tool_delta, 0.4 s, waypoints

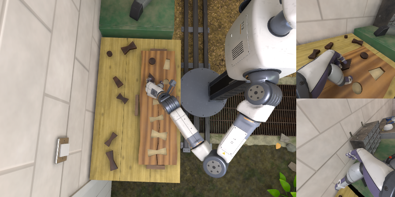R -24 692 627, -83 45 -33, -38 -1 93, 96, tips 15 -12 123, 21 106 124, 4 106 125, -13 107 122, -28 104 102. L 47 1053 284, 18 78 60, 96 -1 -27, 30, tips 15 -15 124, 17 -75 125, 7 -44 74, -10 -40 66, -21 -39 59. Base. Camera 1974, 1 98 17, 100 -1 0

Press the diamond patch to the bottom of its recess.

R500502506500499500500 L517475490504501494511t500502500i487484498m500500500r500500500l501500499 B500500500
